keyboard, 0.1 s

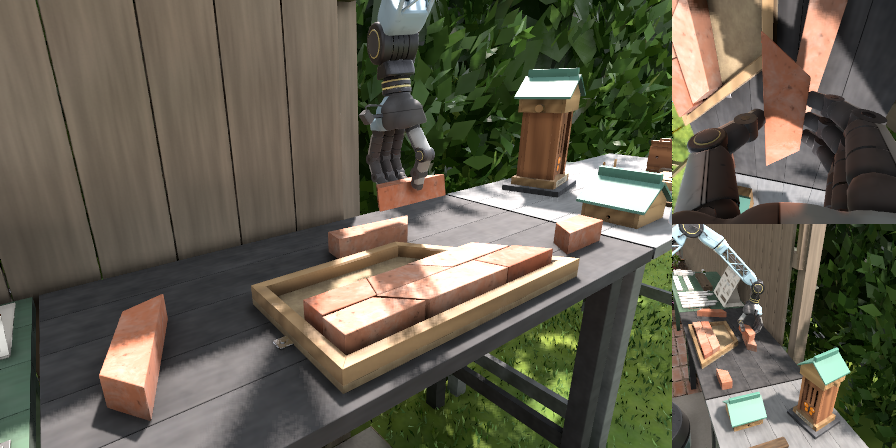R 141 212 901, 9 99 -12, -56 15 81, 48, tips 0 -36 176, 30 35 178, 0 35 178, -30 35 178. Base. Camera 363, -1 33 95, 100 4 0

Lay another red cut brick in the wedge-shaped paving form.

> s28 k1 l1 x15
